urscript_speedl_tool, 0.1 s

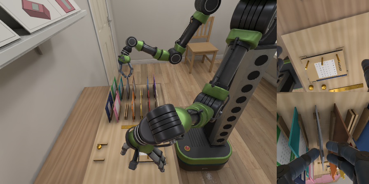R -120 519 866, 11 84 -53, 99 -10 5, 11, tips 0 -15 146, 12 14 146, -12 13 147. L -22 489 242, 0 100 2, -94 0 35, 126, tips 0 75 145, 12 -74 147, -12 -74 147. Base. Camera 1452, -4 62 79, 100 7 0

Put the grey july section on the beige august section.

speedl(in_tool([0.032, -0.007, 0.053, 0.00, 0.00, 0.00]), a=5) # right
rq_move(234) # right
set_thumb([0.000, 0.000, 0.000]) # right
set_index([0.000, 0.000, 0.000]) # right
set_middle([0.000, 0.000, 0.000]) # right
speedl(in_tool([0.000, 0.000, 0.000, 0.00, 0.00, 0.00]), a=5) # left
rq_move(0) # left
set_thumb([0.000, 0.000, 0.000]) # left
set_index([0.000, 0.000, 0.000]) # left
set_middle([0.000, 0.000, 0.000]) # left
set_base([0.000, 0.000, 0.00])
